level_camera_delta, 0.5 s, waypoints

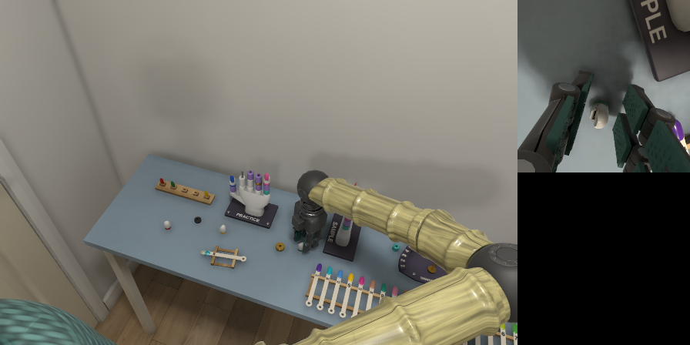R 142 1005 659, 0 100 0, 51 0 -86, 32. Base. Camera 1824, 0 74 68, 100 0 0

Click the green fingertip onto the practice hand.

R500511500500500500477 B500500500
